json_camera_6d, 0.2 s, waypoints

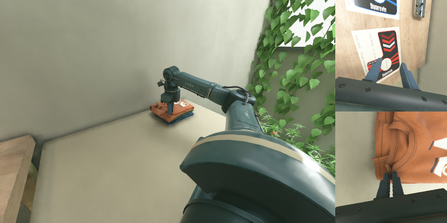R 16 -3 701, -1 80 60, 58 -48 66, 8. L -484 221 42, -40 47 79, -21 -88 42, 44. Base. Head -56 28. Camera 407, 0 -88 -47
{"right": {"position": [0.016, -0.003, 0.701], "rotation": [-0.816, -0.350, 0.460, 0.578, -0.483, 0.658], "gripper": 0.008}, "left": {"position": [-0.484, 0.221, 0.042], "rotation": [-0.893, -0.005, -0.451, -0.208, -0.883, 0.421], "gripper": 0.044}, "base": [0.000, 0.000, 0.000], "head": [-0.979, 0.489]}

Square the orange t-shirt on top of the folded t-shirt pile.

{"right": {"position": [0.012, -0.002, 0.697], "rotation": [-0.818, -0.346, 0.460, 0.575, -0.504, 0.644], "gripper": 0.026}, "left": {"position": [-0.484, 0.220, 0.042], "rotation": [-0.893, -0.005, -0.451, -0.208, -0.883, 0.421], "gripper": 0.044}, "base": [0.000, 0.000, 0.000], "head": [-0.978, 0.489]}
